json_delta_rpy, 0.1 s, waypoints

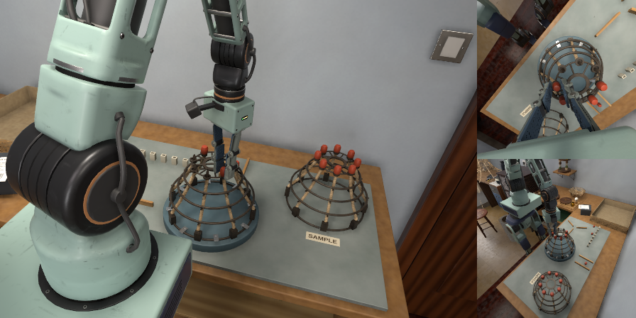R 404 -73 212, 0 0 -100, 51 86 0, 25. Base. Camera -218 -219 686, 81 15 -57, 23 -97 8

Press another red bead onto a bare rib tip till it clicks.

{"arm": {"position": {"x": -1.0, "y": 0.5, "z": 1.4}, "rotation": {"roll": 0.1, "pitch": 0.0, "yaw": -0.2}, "grip": 0.21}, "base": {"forward": -0.6, "left": 0.3, "turn_left": 0.0}}
